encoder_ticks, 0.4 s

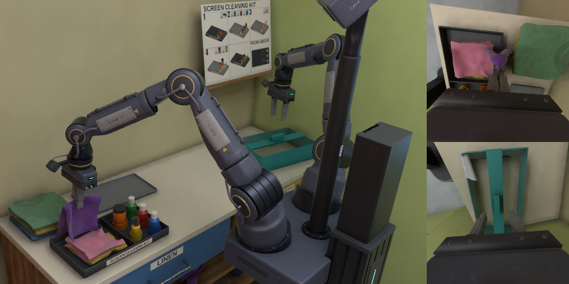R joints 5 18 -21 87 -13 68 -100, 440 -418 193, 0 0 -100, 98 -17 0, 50. L joints -6 40 -56 79 16 58 47, 477 488 117, 2 9 -100, 100 1 2, 3. Torso joints 503. Base. Camera -549 1070 854, 61 -68 -41, -72 -69 7
2102,2256,1814,3034,1904,2826,910,50,1984,2504,1415,2948,2225,2713,2579,3,503,0,0,2048

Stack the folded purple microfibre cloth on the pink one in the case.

2102,2256,1814,3034,1904,2826,910,50,1977,2429,1420,3063,2235,2607,2526,3,503,0,0,2048
